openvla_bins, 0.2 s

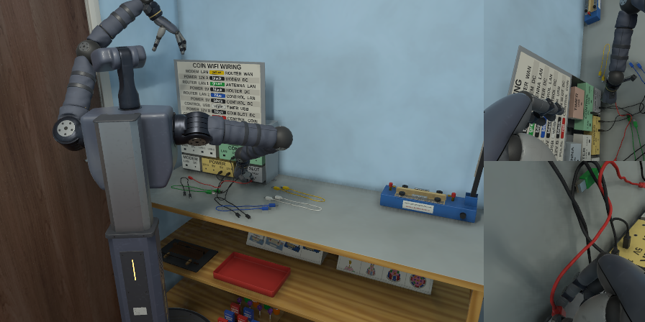R 42 93 2026, 62 42 66, -78 26 57, 0, tips 13 36 124, 17 56 125, 7 45 63, -10 43 56, -22 42 51. L -308 -467 1712, -13 87 48, -98 -5 -18, 96, tips 15 12 123, 21 -106 124, 4 -106 125, -13 -107 122, -28 -104 102. Base. Camera 1599, -3 -94 -35

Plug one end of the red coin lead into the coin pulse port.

128 128 128 128 128 128 0 128 128 128 128 128 128 128 128 128 128 128 128 128 128 128 128 128 128 128 128 128 255 128 128 128 128 128 128 128 128 128 128 128 128 128 128 128 128 128 128
